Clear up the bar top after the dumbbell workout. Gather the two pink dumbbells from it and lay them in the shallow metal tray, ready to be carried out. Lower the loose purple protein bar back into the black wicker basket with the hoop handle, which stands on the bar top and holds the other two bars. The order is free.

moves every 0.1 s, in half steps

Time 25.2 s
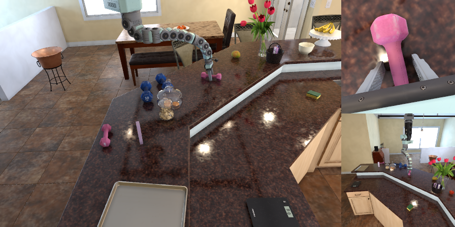C536 R584751732519598493467500405062e526647725

R500488500
R500476498500500500460
R503462494500500500460
R504454483502502500464
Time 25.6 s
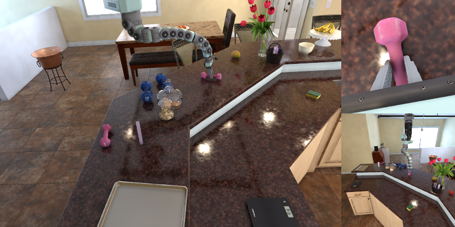C536 R584747732519598493467500406028e525643724

R510446457
R520436434500504498500
R522428412500506498500
R517434404500506500500
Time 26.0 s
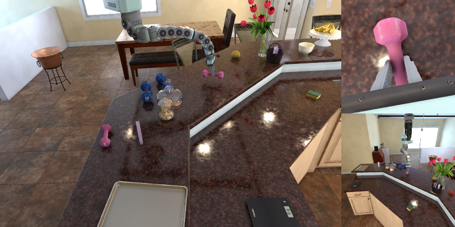C536 R585736720519598493465500406028e524637715

R517446402500506500500
R513454408500506500500
R511460423498506498500e491500451
R508466439
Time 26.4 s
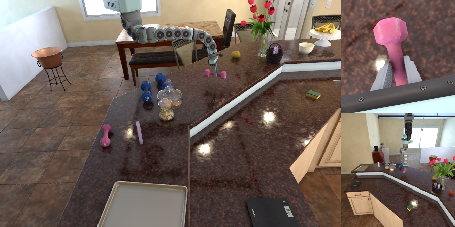C536 R587727700518598492461500408028e523634703

R502478460500504498500
R505480471
R505484485
hold
